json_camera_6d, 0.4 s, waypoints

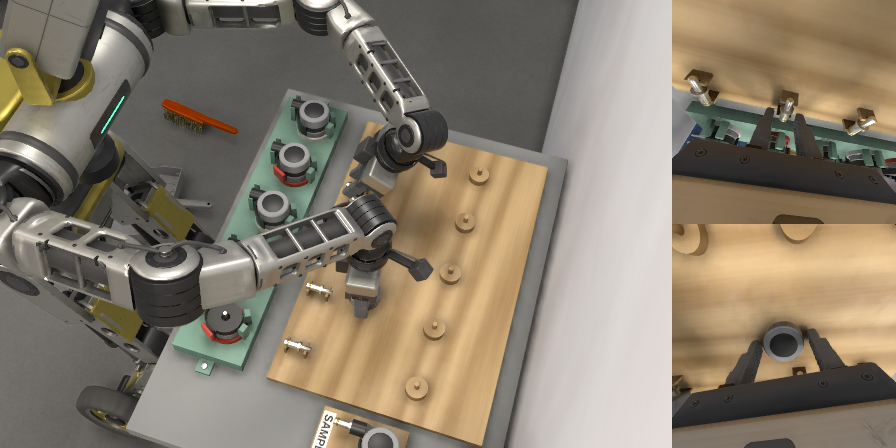R 46 107 1282, 0 53 85, -18 84 -52, 64. L 31 -71 1379, -47 32 82, -32 81 -50, 28. Base. Camera 1174, 0 -53 -85
{"right": {"position": [0.046, 0.107, 1.282], "rotation": [0.983, 0.155, -0.101, -0.185, 0.837, -0.516], "gripper": 0.064}, "left": {"position": [0.031, -0.071, 1.379], "rotation": [0.822, 0.495, 0.282, -0.315, 0.808, -0.498], "gripper": 0.028}, "base": [0.000, 0.000, 0.000]}

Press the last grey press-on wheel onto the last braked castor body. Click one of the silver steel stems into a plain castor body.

{"right": {"position": [0.047, 0.106, 1.281], "rotation": [0.983, 0.155, -0.101, -0.185, 0.837, -0.515], "gripper": 0.038}, "left": {"position": [0.032, -0.071, 1.379], "rotation": [0.822, 0.495, 0.282, -0.315, 0.808, -0.498], "gripper": 0.000}, "base": [0.000, 0.000, 0.000]}
